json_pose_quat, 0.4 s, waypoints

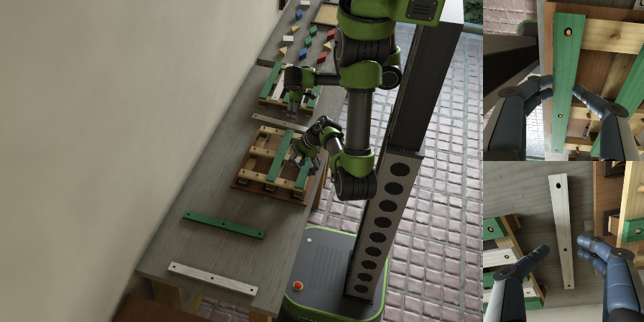R 304 -257 933, 0 0 -100, 12 99 0, 42, tips 0 -30 145, 12 29 146, -12 29 146. L 200 55 925, -4 -4 -100, 100 -5 -4, 25, tips 0 21 143, 12 -22 145, -12 -22 146. Base. Camera 60 1356 2231, 20 -68 -70, -96 -29 0
{"right": {"position": [0.304, -0.257, 0.933], "rotation": [0.002, -0.060, -0.998, 0.001], "gripper": 0.042, "thumb": [0.000, -0.030, 0.145], "index": [0.012, 0.029, 0.146], "middle": [-0.012, 0.029, 0.146]}, "left": {"position": [0.200, 0.055, 0.925], "rotation": [0.001, -0.722, -0.691, 0.030], "gripper": 0.025, "thumb": [0.000, 0.021, 0.143], "index": [0.012, -0.022, 0.145], "middle": [-0.012, -0.022, 0.146]}, "base": [0.000, 0.000, 0.000]}

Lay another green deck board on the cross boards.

{"right": {"position": [0.306, -0.256, 0.921], "thumb": [0.000, -0.031, 0.145]}, "left": {"position": [0.200, 0.055, 0.923], "rotation": [0.002, -0.722, -0.692, 0.024], "gripper": 0.011, "thumb": [0.000, 0.006, 0.138], "index": [0.012, -0.008, 0.141], "middle": [-0.012, -0.008, 0.142]}, "base": [0.000, 0.000, -0.001]}
